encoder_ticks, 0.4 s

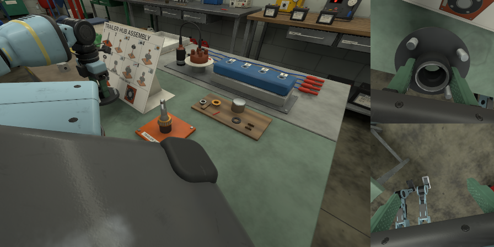R joints 10 137 42 101 134 -92 37, 444 -295 316, 0 0 -100, 0 -100 0, 110. L joints 111 135 -82 95 97 -91 -9, 84 725 98, 0 -1 -100, 50 -87 0, 56. Torso joints 350. Base. Head 67 42. Camera 166 79 438, 29 69 -67, 92 -39 0
2161,3605,2525,3193,3576,1003,2472,110,3315,3581,1114,3133,3151,1015,1944,56,350,0,0,2048,2813,2525

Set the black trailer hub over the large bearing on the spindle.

2163,3602,2525,3192,3575,1002,2470,110,3274,3567,1262,3268,3206,933,2102,46,349,0,0,2048,2813,2525
